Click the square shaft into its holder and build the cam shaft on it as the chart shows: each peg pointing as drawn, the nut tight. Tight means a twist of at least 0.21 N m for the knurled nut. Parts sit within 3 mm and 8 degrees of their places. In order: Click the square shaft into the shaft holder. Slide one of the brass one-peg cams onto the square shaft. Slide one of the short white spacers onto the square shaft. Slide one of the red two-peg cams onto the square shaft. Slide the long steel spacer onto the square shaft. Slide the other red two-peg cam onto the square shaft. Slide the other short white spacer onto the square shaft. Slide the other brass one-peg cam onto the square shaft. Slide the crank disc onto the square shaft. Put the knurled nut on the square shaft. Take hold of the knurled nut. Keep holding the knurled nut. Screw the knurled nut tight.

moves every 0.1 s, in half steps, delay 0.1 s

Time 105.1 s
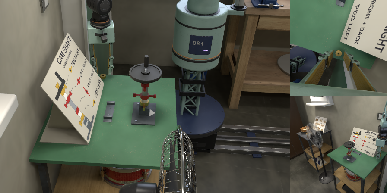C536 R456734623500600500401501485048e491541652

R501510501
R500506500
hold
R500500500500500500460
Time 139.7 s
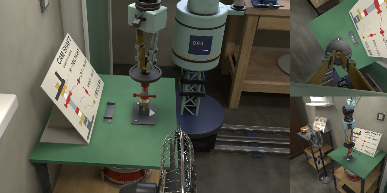C536 R507682554500600500432500574031e544521637

R500500500500472500500
R500500500500430500500
R500500500500418500500
R500500500500418500500
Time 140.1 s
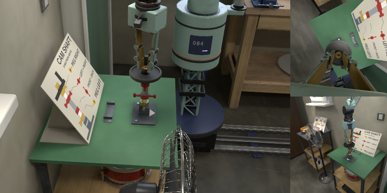C536 R507682554500600500410500543035e544521637

R500500500500420500500
R500500500500420500500
R501500501500420500500
R501500501500420500500
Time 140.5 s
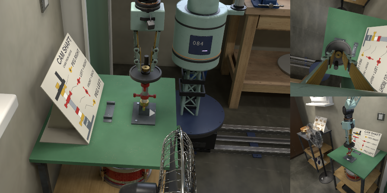C536 R507682554500600500401500483035e544521637

R500500500500420500500
R500500500500420500500
R500500500500432500490
R500500500500488500500
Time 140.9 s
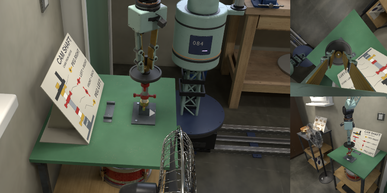C536 R507682554500600500427500432034e544521637

R500500500500548500500
R500500500500578500500
R500500500500582500500
R499500499500582500494
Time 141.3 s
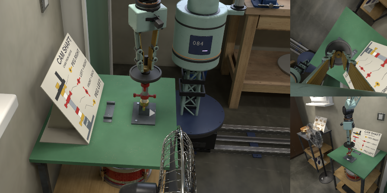C536 R507682554500600500404500472029e544521637

R499500499500582500500
R500500500500580500500
R500500500500580500500
R499500499500580500500
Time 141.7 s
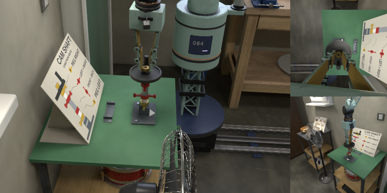C536 R507682554500600500408500540029e544521637

R499500499500580500500
R499500499500580500500
R500500500500564500500
R500500500500532500500
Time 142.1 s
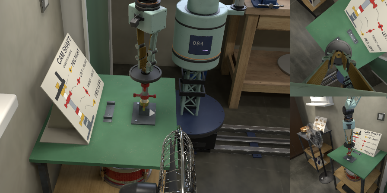C536 R507682554500600500438500579029e544521637

hold
hold
R499500499500466500510
R499500499500432500506
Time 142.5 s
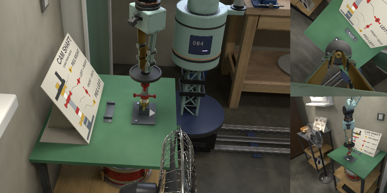C536 R507682554501600500428500570029e544521637

R500500500499420501500
R500500500499418501500
R500500500500418500500
R500500497500420500500
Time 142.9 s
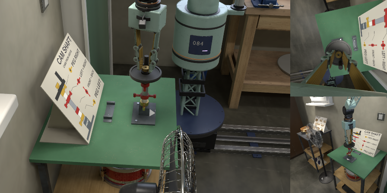C536 R507682554500600500403500522035e544521637

R500500500500420500500
R501500501500420500500
R500500500500420500500
R500500500500420500500
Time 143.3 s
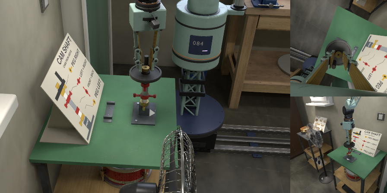C536 R507682554500600500407500462035e544521637

R501500501500420500500
R501500501500450500490
R500500500500516500500
R499500499500564500500
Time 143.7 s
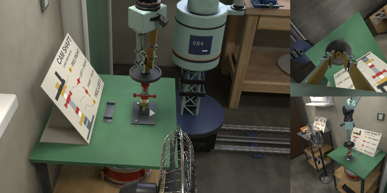C536 R507682554500600500422500437033e544521637

R499500499500580500500
R500500500500582500500
R500500500500582500500
R500500500500582500493
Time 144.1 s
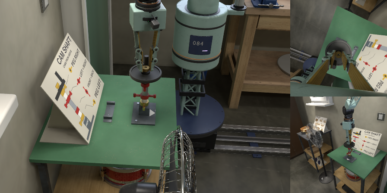C536 R507682554500600500400500494029e544521637

R500500500500580500504
R500500500500580500500
R499500499500580500500
R500500500500580500500
